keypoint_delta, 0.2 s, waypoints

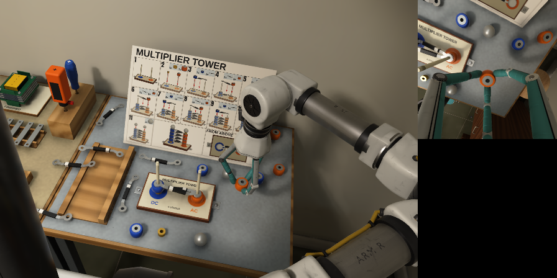R 153 762 548, 0 100 0, 96 0 -27, 27, tips 0 -19 199, 17 10 199, -18 11 199. Base. Camera 870, 6 74 67, 100 -9 0

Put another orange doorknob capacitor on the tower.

R449453502513501481486500517t500510497i487492495m514492495 B500500500
